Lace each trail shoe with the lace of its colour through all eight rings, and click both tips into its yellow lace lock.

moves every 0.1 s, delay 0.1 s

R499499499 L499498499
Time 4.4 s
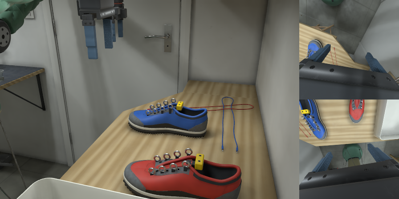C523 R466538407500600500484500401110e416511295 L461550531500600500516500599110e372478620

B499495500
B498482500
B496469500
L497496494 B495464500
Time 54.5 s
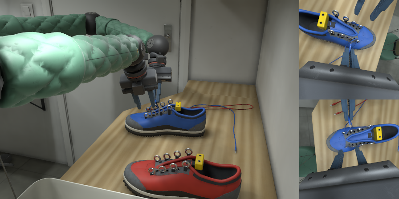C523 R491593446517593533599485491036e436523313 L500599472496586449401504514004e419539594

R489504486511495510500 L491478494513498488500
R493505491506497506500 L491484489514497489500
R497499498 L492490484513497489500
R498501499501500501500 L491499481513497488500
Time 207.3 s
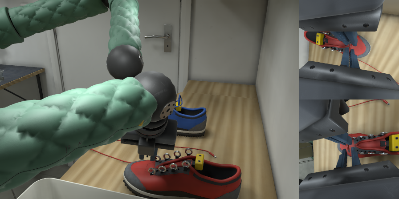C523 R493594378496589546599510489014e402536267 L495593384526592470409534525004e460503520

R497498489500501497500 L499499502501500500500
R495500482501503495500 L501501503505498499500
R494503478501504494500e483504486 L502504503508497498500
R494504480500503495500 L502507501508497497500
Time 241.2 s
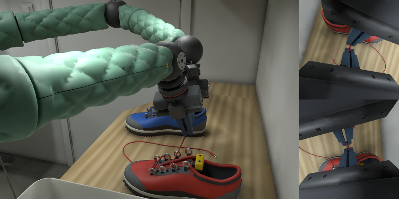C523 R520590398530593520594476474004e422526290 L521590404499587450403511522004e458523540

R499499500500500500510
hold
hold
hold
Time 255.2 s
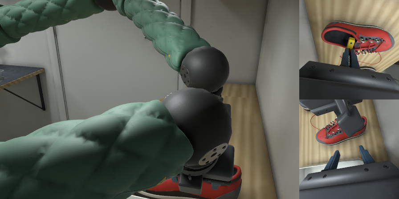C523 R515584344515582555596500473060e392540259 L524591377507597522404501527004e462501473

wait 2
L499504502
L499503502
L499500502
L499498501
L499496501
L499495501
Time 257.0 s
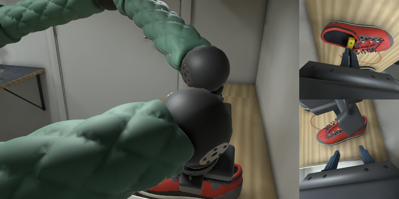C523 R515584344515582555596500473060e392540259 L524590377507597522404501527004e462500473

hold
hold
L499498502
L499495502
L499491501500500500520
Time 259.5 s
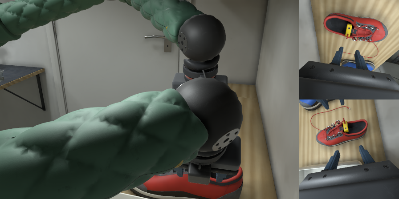C523 R519583349512584553598500478060e397539263 L522578385506598518404501526036e460493483

R528487545490489501500e552487552 L478500551488501504500
R526490545489490501500e549488555 L476500550488500504500
R522495547489489500500e547491558 L475500550488500504500
R519499549490489500500e542493559 L476500550488501504500
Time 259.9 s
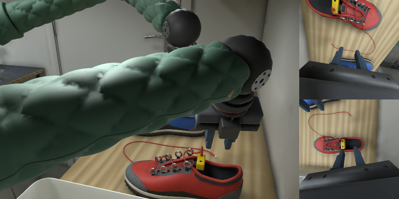C523 R531579368502591540600501494028e416532282 L513578407501600500404501527036e458493514

R517502551489489499500e540494562 L476500550487501504500
R514507551489489499500e535496562 L477500551487501504500
R511514550490489498500e532502560 L477500552488500504500
R508522547490489498500e528509558 L476500551488500504500
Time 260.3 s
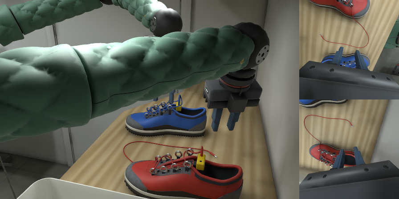C523 R539581390497597525599500512028e432527304 L504579429495598481404501528036e450499546

R506529543490489497500e524510556 L476499549488501504500
R504534538490489497500 L477500547489501504500
R503538528490489497500 L481498539490501503500
R501540517491489496500 L486498528493501502500
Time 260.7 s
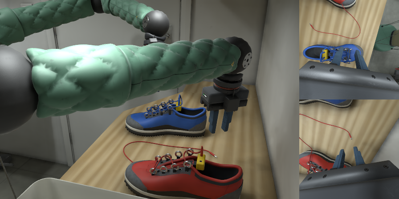C523 R542595409496599510596501528028e441529325 L494579451490593464404501529036e434510575

R500537507493491497500e507517526 L491499515497500502500
R499525501496495498500 L496498504499500501500
R499511499498498499500
hold
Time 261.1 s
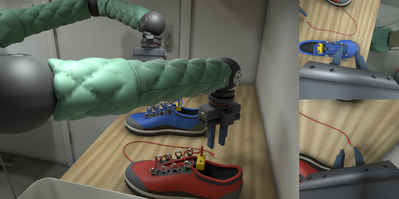C523 R543610412499600500592501539028e444534333 L492579457488591459404500529036e428514583

hold
hold
hold
hold
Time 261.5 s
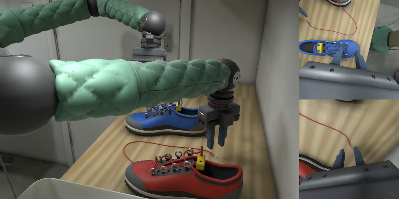C523 R543610412499600500592501539028e444534334 L492579457488591459404500529036e427515584

R499499498 L499498497
R498499497 L499498496
R498498497 L499499497
L499499498
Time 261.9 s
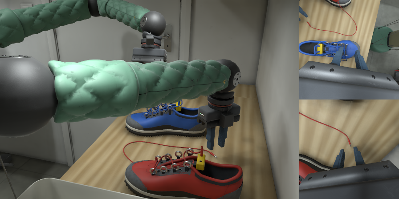C523 R543610411499600500592501539028e444535333 L492579456488591459404500529036e428514583

hold
hold
R500502500500498499486
R501506500500496499500
R501511500500494500500
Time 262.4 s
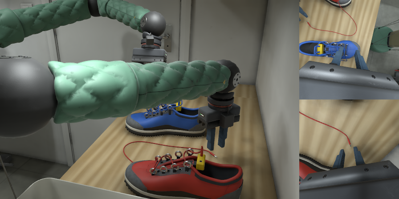C523 R543611412500600500591500541028e444535333 L492579456488591459404500529036e428515583

R501514500500493500500
R501514501500495500500
R500511500
R499507499500499499500
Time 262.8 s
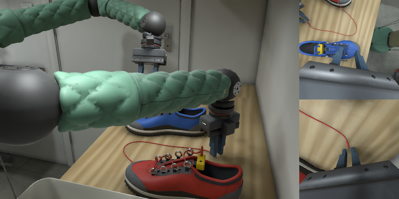C523 R544617412500600500588500548014e444539335 L492579456488591459404500529036e428515583

R499505499
R499503499
R499500499500500500486
hold
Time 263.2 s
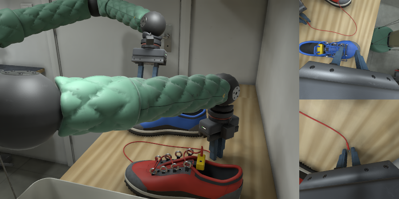C523 R544620412500600500587500549014e444541335 L492579456488591459404500529036e428514583

hold
hold
hold
R499494499
R498488500e501499508
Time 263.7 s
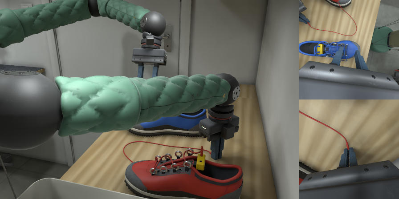C523 R544620412500600500587500549004e444541335 L492579456488591459404500529036e428515583

R497481500501501500500e502494507 Le505500495
R495474500502503499500
R489465501503507497500
R481463502505511495500
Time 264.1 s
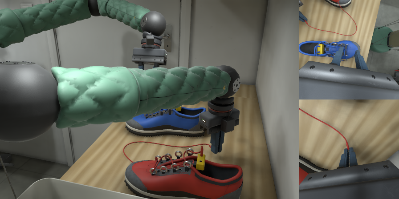C523 R543612412501600501588499547004e444536333 L492579456488591459404500529036e428513583

R475458503507514493500e490482472 L500497496500500501500
R472456502508516492500e487481468 L502496491501499502500
R470458497508517491500e485482466 L507493480503499506500
R468461491507518490500e482482464 L513490469504498509500
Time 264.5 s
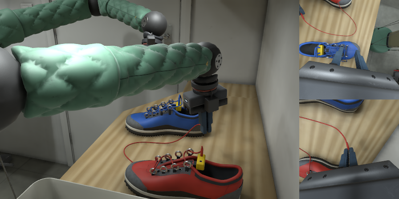C523 R534595414513599508595485527004e438526318 L492579454486591460404498529036e430513581

R468463486506518490500e481483466 L516489460505497511500
R467464483505518490500e478482465 L518486455506497513500
R467472477504517490500e478486467 L518485455506497513500
R467481471503517489500e476490466 L518486455505497513500
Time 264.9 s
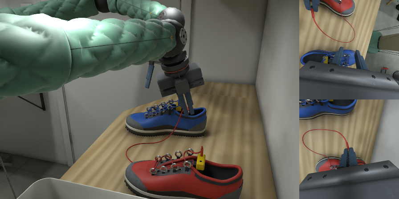C523 R520579408531594511595469499004e428516300 L499574438472590466405480525036e444508561

R469490465502517489500e475497465 L518485455505497513500
R473497464502515490500e478501471 L517486456504497512478
R480499472501512493500 L514488458504497511500
R486500482500508495500 L510492463503498510500
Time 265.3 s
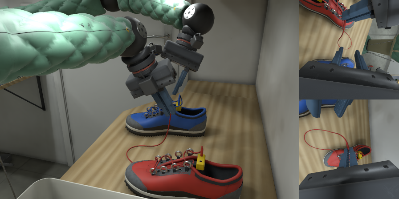C523 R507575395548587505585454475004e415512285 L507568419456585471410460518036e456506536

R494500492 L503498472502499506500
R498499499 L497503480
L493504483
L492505486
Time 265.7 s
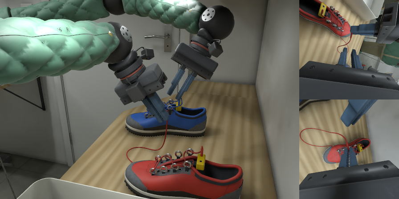C523 R504575389552585501581450469004e412512281 L509568405448582474414451515014e461508521

L493505489e505506485
L496503493
L498500497
hold
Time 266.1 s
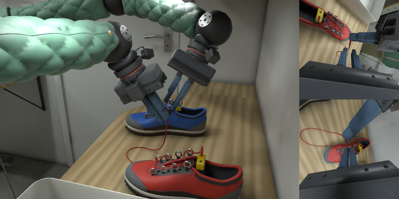C523 R503575389552585501581450469004e412512281 L507570400449582474414451515014e462508518

hold
hold
hold
R499498501 L499499502
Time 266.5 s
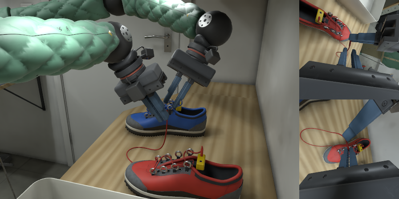C523 R503575390552585501581451469004e412512281 L507570400449582473414451515014e462508518

R499498503 L499499503
L499498503
hold
hold
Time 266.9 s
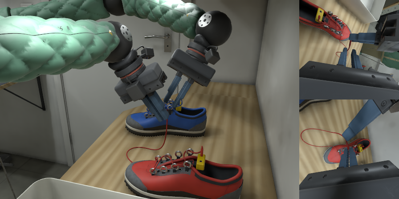C523 R504575390552585501581451469004e412511281 L507570400449582473414451515014e462508518

hold
L497502498
L495505496
L493508494500499500500
L492509493
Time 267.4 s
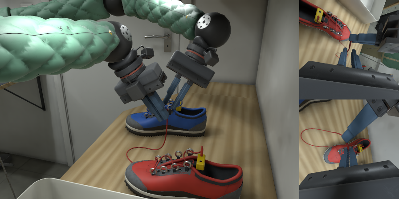C523 R503575390552585501581451469004e412511281 L506571399449582473414451515014e462509518

L494506495
L496502498500500500486
hold
hold
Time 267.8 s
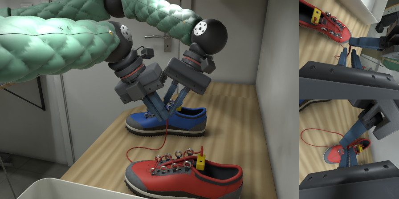C523 R504575390552585501581451469004e412511281 L504575397449582473414451514014e463510517

hold
R499499501500500500510
hold
hold
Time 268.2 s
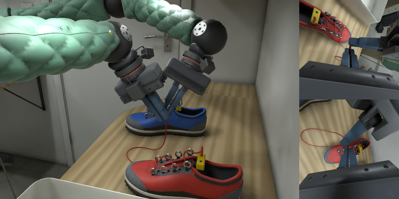C523 R504575390552585501581450469004e412512281 L504575397449582473414451514004e463510517

hold
R499498500501500500522
R497499495503499502500 L499499501500500499500
R495501489505497504500 L498500502500500497500
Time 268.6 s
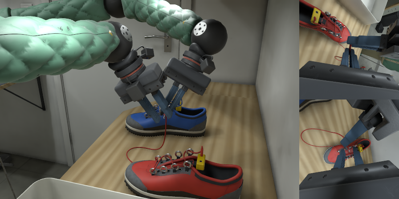C523 R504575390552585502581451469035e412512281 L504575397449582473414451514004e463510517

R494507482508495507500 L494506505501501491500
R494513477511493510500 L492513507503502484500
R493517474512492512500 L494521503504503477500e496485501
R493519474512491513500 L497524497504504472500e496480495
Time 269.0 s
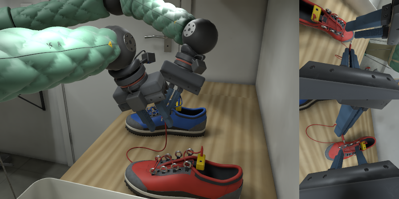C523 R501579383543589515588463470036e405518272 L502578399460588475408462515004e461507521

R494521474512491513500 L498520486504505470500e497477485
R494520475512492513500 L499514476503505470500e499475472
R494519476511493512500 L501512471503504471500
R494516479509493511500 L502513472502504472500
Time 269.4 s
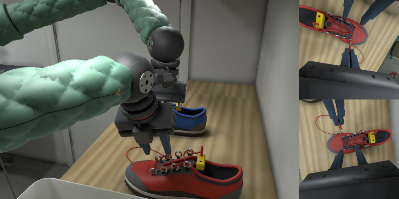C523 R499588371522591536596486477036e396529263 L502588393499598481402503520004e458495517

R495510487505495507500 L502513479501503480500
R498503495503498504500 L502512487500502487500
R499500500 L503508495
L501505499500500498500
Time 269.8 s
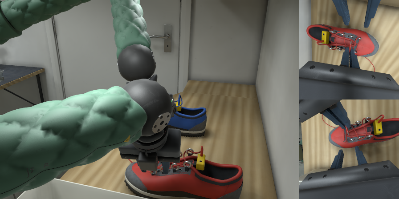C523 R497593364508588546599499483036e394536261 L503594383529594483409533525004e457487504

L500502500
hold
hold
hold
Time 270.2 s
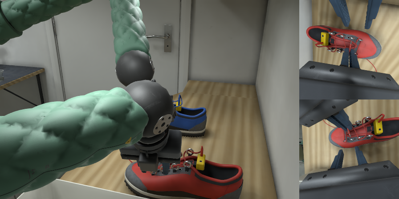C523 R497593364508588547599500483036e393536260 L503596382531594483409534525004e458487502

R500500502500500500478 L500499501499501500500
R501502504 L500501501497501501500
R502504505 L501502500496502502500
R503505506e510504507 L501503500495504502500
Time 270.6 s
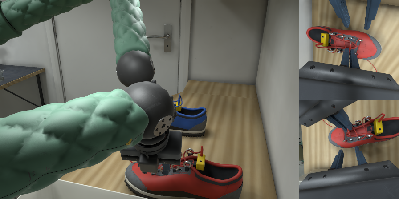C523 R497594365508588547599500483026e394537261 L503596382530593481409534525004e458488504

R503505506e510504507 L500504498493504502500
R503505506e510505507 L500504497493503502500
R503506506 L499503496494503502500
R503505507 L498502494495502501500
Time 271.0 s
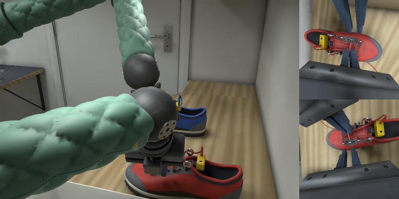C523 R499597367508588547599500483014e396537262 L504598381525592471410533527004e460494509

R503506506 L498502493
R503506505 L498501493
R502504503 L498500493
R501503502 L498500494
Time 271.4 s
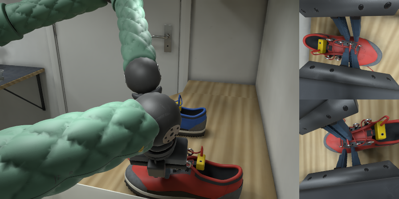C523 R501600369508588547599500483014e398539264 L504600378524591467410534527004e461497508

R500501502
L499499500
R499498502499500500486
hold
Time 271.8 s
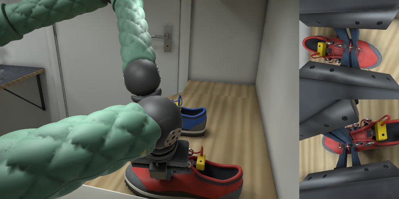C523 R502601370508588547599500483014e399539265 L504600376524591467410534527004e461497507

hold
R499499501
L499498500500500500510
hold
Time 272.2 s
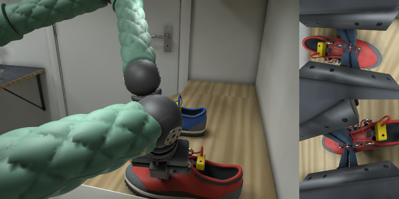C523 R502601370508588546599500483004e399539265 L504600376524591467410533527004e461497507

hold
hold
hold
hold
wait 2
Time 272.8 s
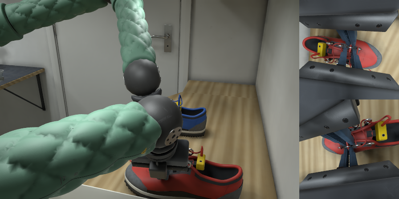C523 R502602370508588546599500483004e399539265 L503600376524591467410533527014e461497507

hold
hold
hold
hold
hold
L499499501
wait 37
R499498499499500500500 L498496502e501503496
R499499498498501500500 L497493504
R498498495494502501500 L497489506
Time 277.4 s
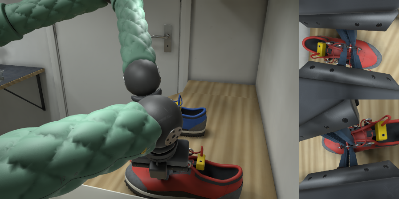C523 R502602369508589546599500483004e399539265 L503600376524591467410533527014e461497506

R497498494491503502500e509489508 L497486509500500500522
R497498494489504502500e510486509 L498487513
R497497495490504502500 L499490515
R498497497493503501500 L500493513
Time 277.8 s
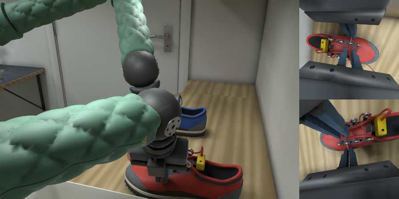C523 R501602367508593535598500479004e401534266 L503595379524591467410533527022e459494510

R499498499496501501500 L500495508
L500497504
hold
hold
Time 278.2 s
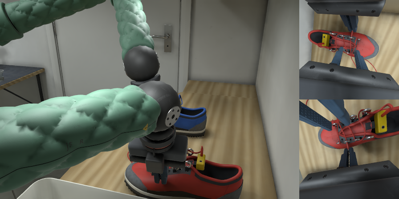C523 R500601365506596528597500476004e402531267 L503594383524591467410533527036e458493514

hold
hold
R498497499497501500500 L499498502
R498496496494503501500 L499498504499500500500
R498494494491504502500 L501495511498500502500
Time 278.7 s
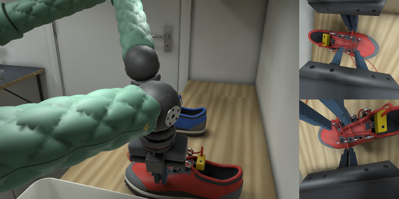C523 R500601365506596527597500476004e402531268 L503594383524591467410533527036e458493514

R497493491488504503500 L503492519498500504500
R496493490488504503500 L507489529497500507500
R496492489490503502500 L511488535495500508500e497522535
R497492490492502501500 L514489538495500509500e496525536
